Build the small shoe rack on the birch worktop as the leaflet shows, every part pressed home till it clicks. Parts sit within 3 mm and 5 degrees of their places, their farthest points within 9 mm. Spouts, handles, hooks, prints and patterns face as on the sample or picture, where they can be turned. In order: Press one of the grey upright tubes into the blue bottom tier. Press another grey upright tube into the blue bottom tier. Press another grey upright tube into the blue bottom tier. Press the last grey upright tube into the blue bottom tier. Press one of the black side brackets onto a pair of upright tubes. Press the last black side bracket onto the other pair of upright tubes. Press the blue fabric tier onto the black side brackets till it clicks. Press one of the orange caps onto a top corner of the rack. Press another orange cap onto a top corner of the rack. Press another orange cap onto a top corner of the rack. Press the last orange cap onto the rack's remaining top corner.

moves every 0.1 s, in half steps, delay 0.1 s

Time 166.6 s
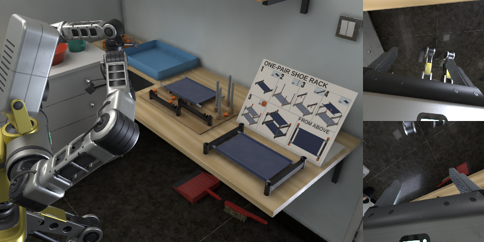C533 R447652481500600500462500592110e457609411 L433653556500600500539500408110e364610574

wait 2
R500502500e503496500 L500502500e499496502
Re504490498 Le499490504
Re507486498 Le499486507
Re507484498 Le499484507
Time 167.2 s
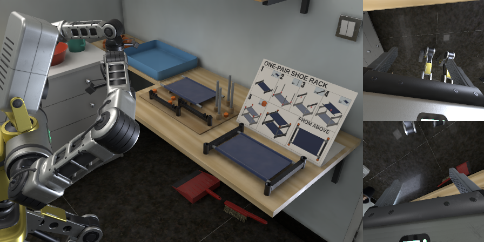C533 R447652481500600500462500592110e457608411 L433653556500600500539500408110e364609574

Re507480498 Le499480507
Re508476499 Le499476507
Re510474500 Le500474510
Re510474500 Le501472508
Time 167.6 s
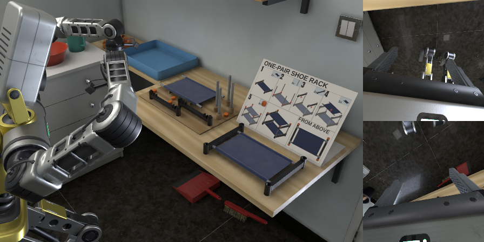C533 R447652481500600500462500592110e459604410 L433653556500600500539500408110e364604576

Re510474500 Le501472508
Re510474500 Le501472508
Re509476502 Le502474507
Re507476501 Le502476507
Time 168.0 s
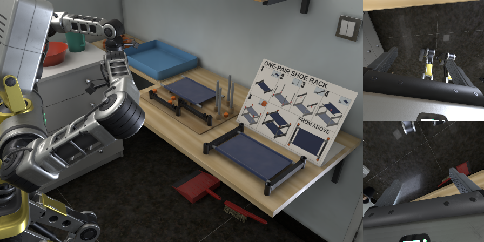C533 R447652481500600500462500592110e461598411 L433653556500600500539500408110e364598578

Re507478501 Le503478505
Re506482502 Le502480504
R500498500e504486501 L500498500e502484504
Re504490501 Le500488503
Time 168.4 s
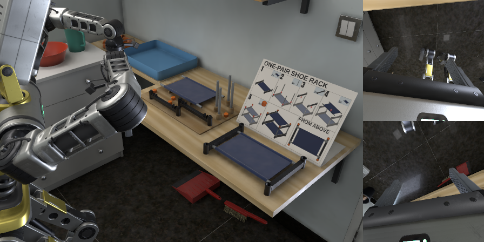C533 R447652481500600500462500592110e462593411 L433653556500600500539500408110e365593579

hold
hold
hold
hold
L492498514501496498500e488512508
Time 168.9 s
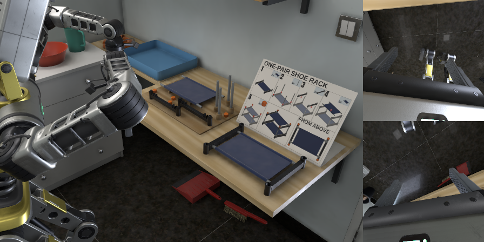C533 R447652481500600500462500592110e463592411 L433653556500600500539500408110e365592580

L481498531504494498500e475530518
L468498553506490499500e460548527
L455498572507484498500e448564530
L449498582510480497500
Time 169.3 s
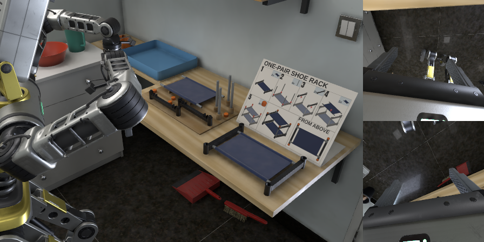C533 R447652481500600500462500592110e463592411 L429652563501600502543502410110e359598583

L446498587511480496500
L446496587511482496500
L444498589511482496500
L446498590509480495500
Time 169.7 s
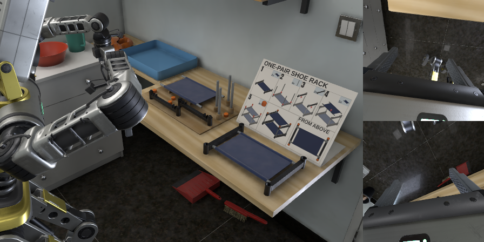C533 R447652481500600500462500592110e463592411 L417652581503599510556506417110e345610587

L447496588509480495500
L446496587511480496500
L446496587509480495500
L446496590511482493500
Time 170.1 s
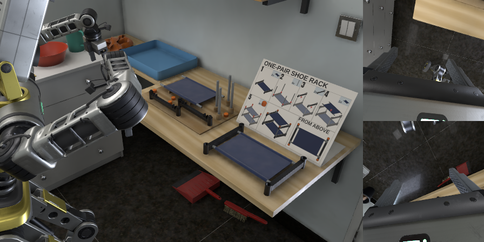C533 R447652481500600500462500592110e463592411 L405651601505598517568509427110e334622586

L446496590511482493500
L448496584509482495500
L454496576509484495500
L465498559507488495500
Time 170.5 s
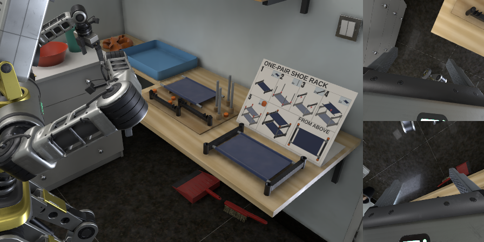C533 R447652481500600500462500592110e463592411 L393651620507597524578510438110e328629585

L476498540505492497500
L489498520
L498498506
hold
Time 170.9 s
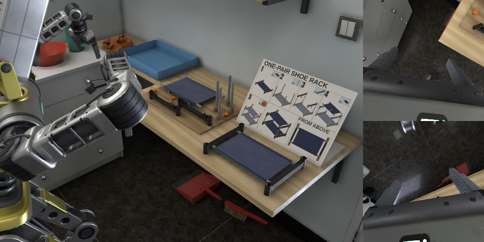C533 R447652481500600500462500592110e463592411 L387650630508596528582509444110e326631584

L500500500500498500500
hold
L501500498500500500500
B500500501
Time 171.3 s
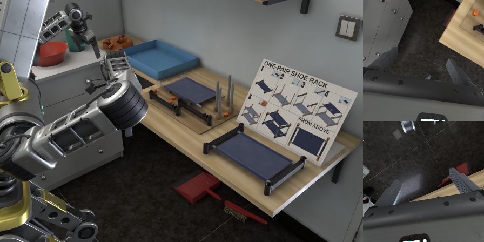C533 R447652481500600500462500592110e463592411 L387650630508596528583509445110e326631584

B500500507
B500500518
B500500532
R499500502 L496500502 B500500545
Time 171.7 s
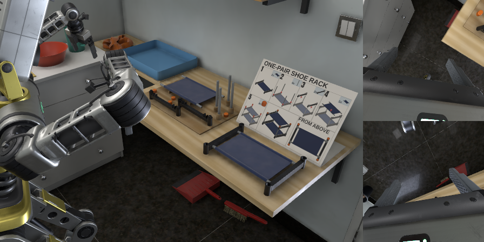C533 R446652484500600500458500591110e464592414 L381650630507596529585510448110e323631583

B500500555
B500500563
B500500569
L497500500 B500500572
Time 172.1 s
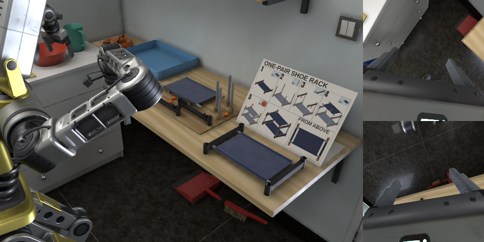C533 R441652499500600500443500582110e470592430 L350650631502596530593509463110e304631574

R498500501 B500500573
L500500500 B500500572
B500500568
B500500561
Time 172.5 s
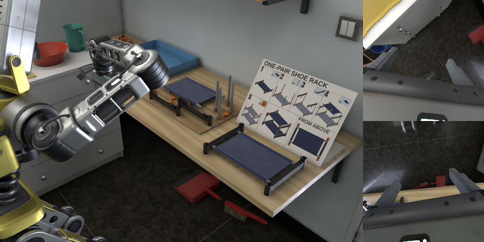C533 R430652515500600500426500567110e474592455 L312650623496596529598509485110e279632558

B500500552
R502500499 L502500499 B500500541
L503500501 B500500529
L503500501 B500500516
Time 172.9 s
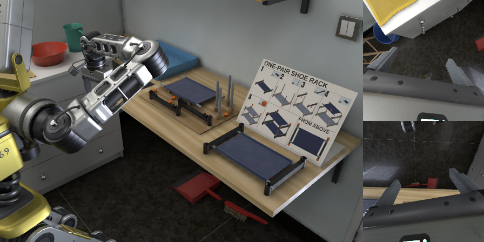C533 R421652524500600500417500556110e473592473 L288650613491596528600509499110e264632542

R501500497 L504500501 B503500507
B512500509
R502500501 B525500520
L499502502 B539501531
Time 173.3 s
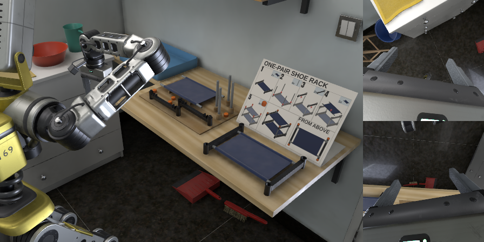C533 R420652528500600500415500553110e474592478 L285650613490595528600509503110e262631540

R499502504 B550502539
B557502545
B559503548
L498500500 B558503547
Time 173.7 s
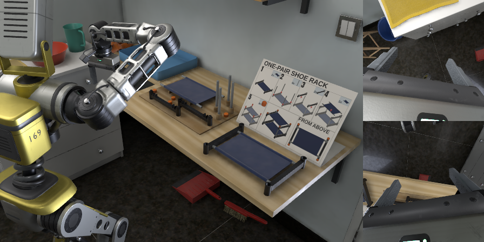C533 R422652554500600500409500542110e481592508 L278650622487596526598509515110e264631546

B554502543
B547501537
B536501529
R500498498 L500500500 B522501518
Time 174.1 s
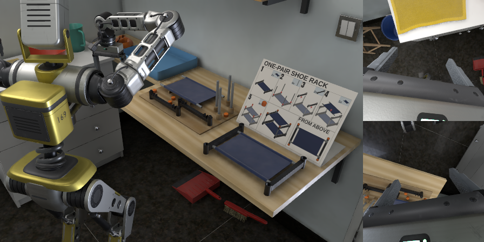C533 R421652581500600500405500530110e485592544 L269650630483596524596510528110e265631553

L502500500 B508501507
hold
hold
hold
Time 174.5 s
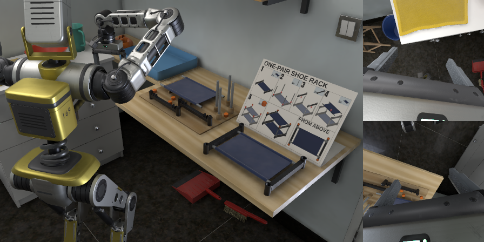C533 R420652585500600500404500528110e485592553 L267650631483596524595509530110e265631555

hold
hold
B500500499
B503500494
B508500484
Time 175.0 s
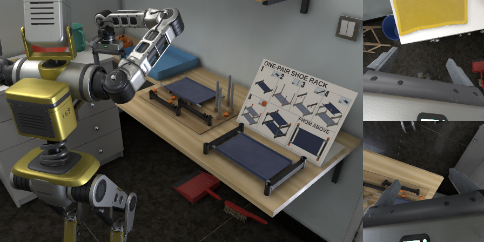C533 R420652585500600500404500528110e485592553 L267650631483596524595509529110e265631554

B514500472
L504500504 B520499460
R502500500 B525499450
B529499442
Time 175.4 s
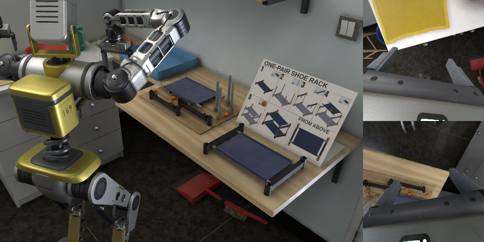C533 R430652587500600500407500537110e490592550 L283650649486595526598509520110e271631569

B532498435
L502500502 B535497429
B536497425
B537498424
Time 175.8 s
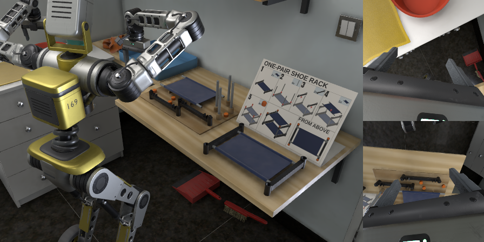C533 R451652590500600500417500556110e502592542 L320650681491596528600510499110e291631604

B537498424
B537497426
B535497430
B531498435
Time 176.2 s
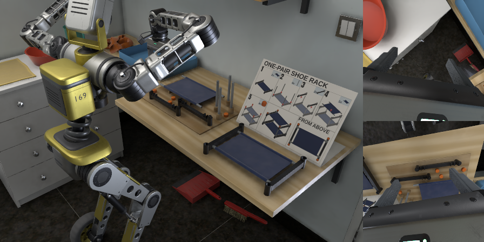C533 R475652588500600500432500573110e513592529 L368650707498596529597510477110e322631639

L497500499 B528499442
B524499451
B519499461
B513499472
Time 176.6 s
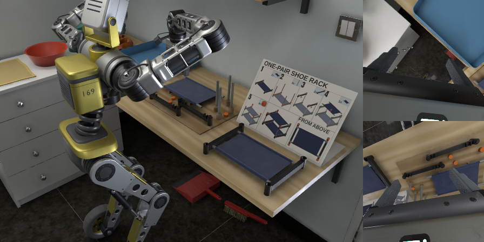C533 R492652583500600500445500584110e520592518 L406651718502596529591510461110e352631660

L496498498 B508500484
R499500501 L494500500
hold
hold
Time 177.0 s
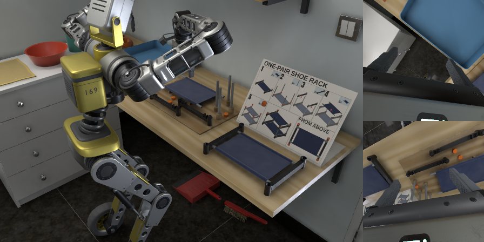C533 R496652582500600500449500586110e522592514 L415651720504596529590510457110e362631665

hold
hold
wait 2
E488505
E463517
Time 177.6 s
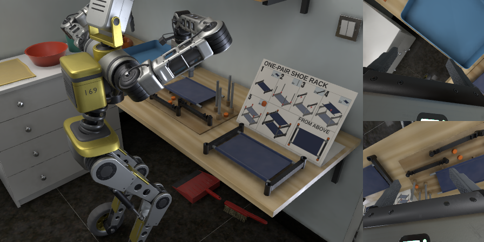C533 R496652582500600500449500586110e522592514 L415650719504596529590509457110e361631665

E429532
E399546
E380554
E378556
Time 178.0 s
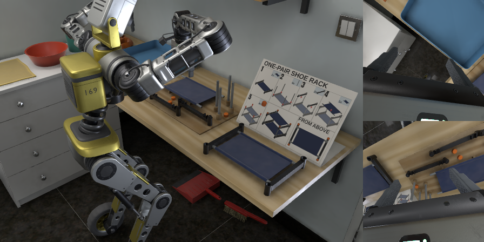C533 R496652582500600500449500586110e522592514 L415650719504596529590509457110e361631665

E392549
E422535
hold
hold
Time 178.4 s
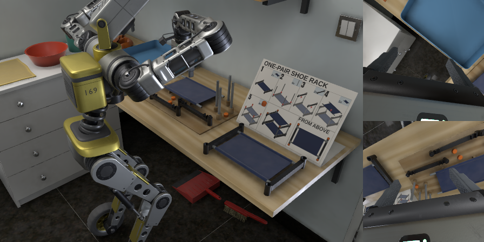C533 R496652582500600500449500586110e522592514 L415650719504596529590510457110e361631665

hold
hold
hold
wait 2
R518504504500506500500
